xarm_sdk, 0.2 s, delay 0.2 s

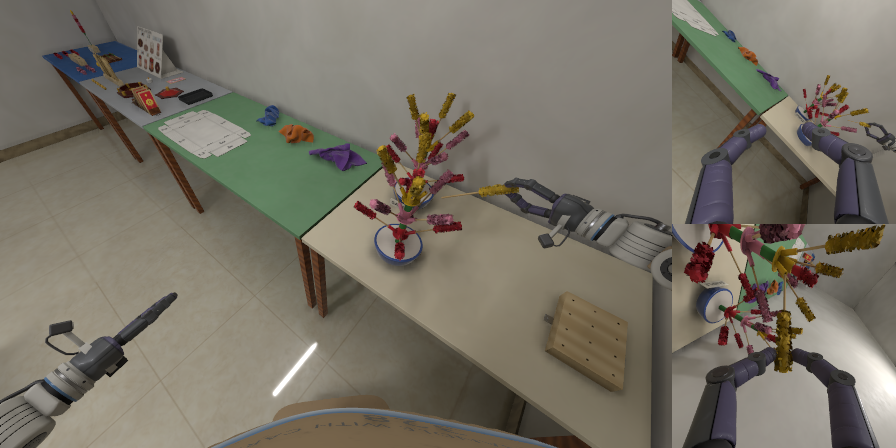R 508 -467 363, 88 45 -17, -7 47 88, 15, tips 0 -16 145, 0 15 145. L 348 312 273, 83 -53 -16, -28 -65 70, 41, tips 0 29 146, 0 -29 147. Base. Head -6 49. Camera 91 -9 764, 66 -7 -75, -10 -99 0
right.set_servo_cartesian([508.3, -466.7, 363.2, 100.6, 26.4, 122.0])
right.set_gripper_position(100)
right.move_thumb(0.0, -16.4, 144.6)
right.move_index(0.0, 15.1, 145.4)
left.set_servo_cartesian([347.6, 311.7, 273.0, 102.9, -43.7, 48.7])
left.set_gripper_position(279)
left.move_thumb(0.0, 29.3, 146.4)
left.move_index(0.0, -28.7, 146.9)
base.move(0.0, 0.0, 0.0)
head.move(-5.7, 48.6)

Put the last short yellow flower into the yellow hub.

right.set_servo_cartesian([526.9, -444.3, 394.1, 108.2, 40.7, 134.8])
right.set_gripper_position(2)
right.move_thumb(0.0, -10.4, 142.3)
right.move_index(0.0, 6.1, 141.6)
left.set_servo_cartesian([347.3, 311.8, 273.1, 102.8, -43.7, 48.8])
left.set_gripper_position(277)
left.move_index(0.0, -28.6, 147.0)
base.move(-0.2, 0.0, 0.0)
head.move(-5.8, 48.7)
